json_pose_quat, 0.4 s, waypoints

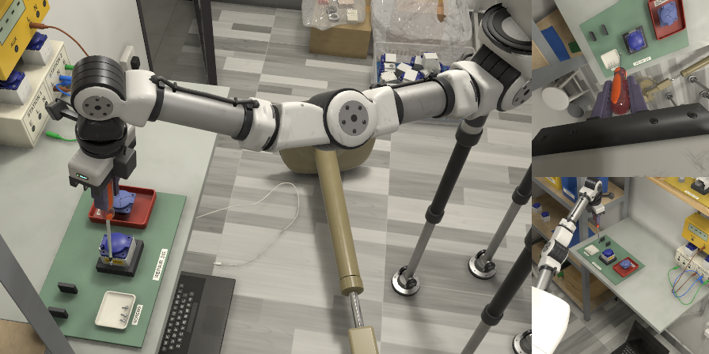R 955 50 290, 15 -1 -99, -59 -80 -8, 22. Base. Camera 883 662 1066, -18 -59 -79, -96 29 0
{"arm": {"position": [0.955, 0.050, 0.290], "rotation": [0.021, -0.947, 0.313, -0.072], "gripper": 0.022}, "base": [0.000, 0.000, 0.000]}

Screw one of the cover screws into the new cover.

{"arm": {"position": [0.948, 0.020, 0.281], "rotation": [0.008, -0.962, 0.269, -0.051], "gripper": 0.000}}
